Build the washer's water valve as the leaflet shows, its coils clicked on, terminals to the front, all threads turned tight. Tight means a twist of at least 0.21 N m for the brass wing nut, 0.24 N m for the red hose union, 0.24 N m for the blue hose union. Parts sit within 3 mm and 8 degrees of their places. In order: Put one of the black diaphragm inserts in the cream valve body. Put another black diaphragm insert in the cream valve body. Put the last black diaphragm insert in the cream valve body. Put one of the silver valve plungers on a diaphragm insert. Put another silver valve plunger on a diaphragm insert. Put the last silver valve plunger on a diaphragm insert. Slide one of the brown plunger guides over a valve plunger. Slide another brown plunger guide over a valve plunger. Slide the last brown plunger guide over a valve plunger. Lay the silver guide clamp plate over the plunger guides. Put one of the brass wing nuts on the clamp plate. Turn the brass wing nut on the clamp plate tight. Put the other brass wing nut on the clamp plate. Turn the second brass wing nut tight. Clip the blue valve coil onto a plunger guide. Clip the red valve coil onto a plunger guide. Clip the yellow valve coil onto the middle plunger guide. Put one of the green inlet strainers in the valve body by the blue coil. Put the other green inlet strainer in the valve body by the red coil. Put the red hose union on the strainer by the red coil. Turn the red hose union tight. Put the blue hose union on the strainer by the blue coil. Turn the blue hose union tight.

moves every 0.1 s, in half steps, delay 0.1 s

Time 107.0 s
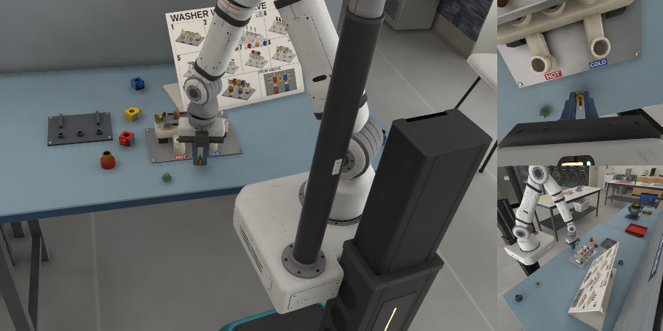C541 R486717503500600500599500516014e521574483

R524424577502388499500
R529434593502386499500
R530450603501386497500
R531466608502386499500
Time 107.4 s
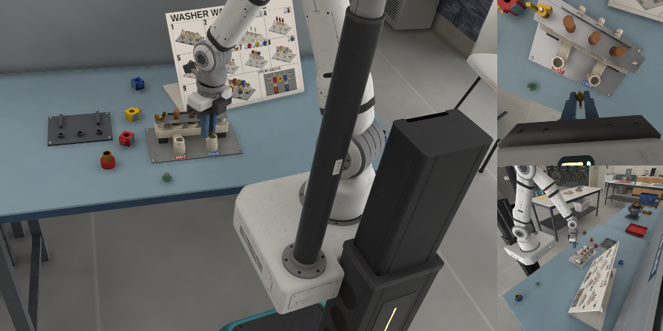C541 R492700520499600500552501585014e536568484

R529482602502386499500
R528498588502386499500
R519510561502386499500
R511518538502390499500
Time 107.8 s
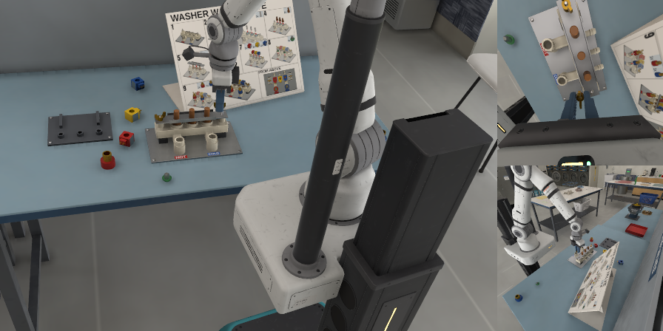C541 R498697540500600499474501597014e537570492

R503516517502406499500
R501512506502428499500
R500508500500460500500
R500504500
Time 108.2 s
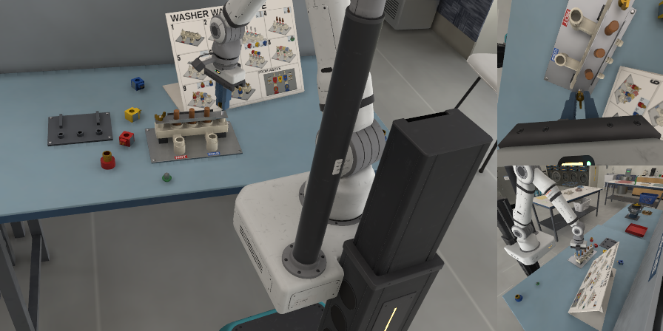C541 R499700543501600500424501565014e536571494

hold
R500500500501500502500
hold
hold
